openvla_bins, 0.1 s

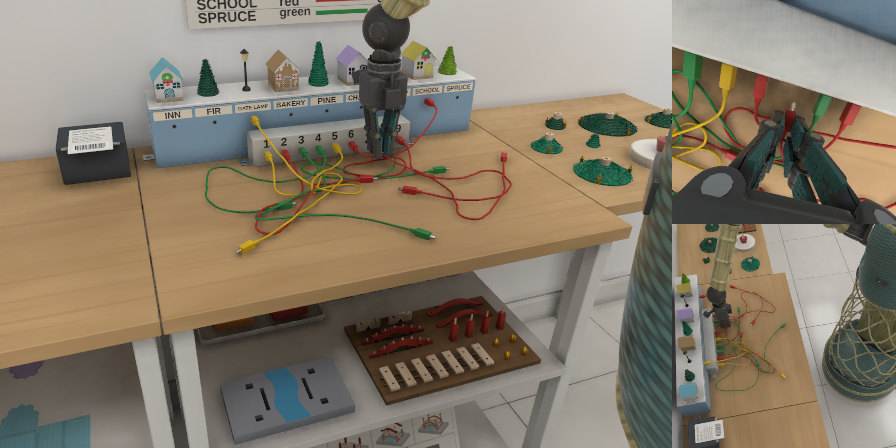R 89 -158 1177, -1 86 50, 94 -16 30, 11. Camera 1299, 2 -86 -51

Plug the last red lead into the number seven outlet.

126 128 130 128 128 128 0
